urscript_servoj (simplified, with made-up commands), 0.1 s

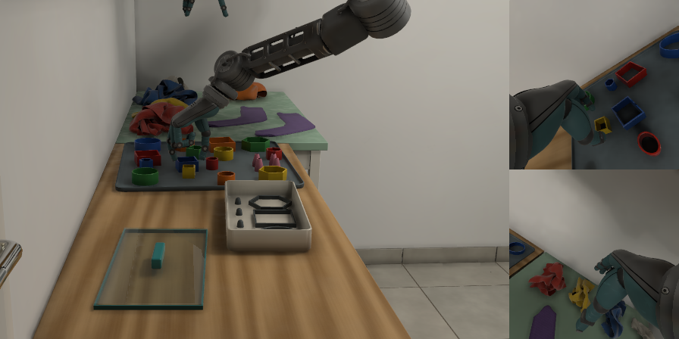R joints 47 86 -62 137 -135 61 -118, 432 -299 349, 1 1 -100, 100 0 1, 96, tips 15 -12 123, 21 106 124, 4 106 125, -13 107 122. L joints 15 50 -50 93 12 -44 61, 495 314 57, 0 0 -100, -99 -10 0, 31, tips 15 -15 125, 15 -78 126, 6 -43 74, -10 -40 66. Torso joints 545. Base. Camera 508 1805 447, -11 -96 -27, -99 11 2
right: servoj([0.8270, 1.4972, -1.0748, 2.3989, -2.3553, 1.0702, -2.0543])
right: rq_move(0)
right: set_thumb([0.015, -0.012, 0.123])
right: set_index([0.021, 0.106, 0.124])
right: set_middle([0.004, 0.106, 0.125])
right: set_ring([-0.013, 0.107, 0.122])
left: servoj([0.2588, 0.8760, -0.8809, 1.6184, 0.2056, -0.7598, 1.0690])
left: rq_move(172)
left: set_thumb([0.015, -0.015, 0.125])
left: set_index([0.015, -0.078, 0.126])
left: set_middle([0.006, -0.043, 0.074])
left: set_ring([-0.010, -0.040, 0.066])
set_torso([0.545])
set_base([0.000, 0.000, 0.0000])

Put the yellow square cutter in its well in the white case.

left: servoj([0.2829, 0.8966, -0.9169, 1.5908, 0.2641, -0.6744, 0.9740])
left: rq_move(205)
left: set_thumb([0.016, -0.022, 0.124])
left: set_index([0.016, -0.072, 0.125])
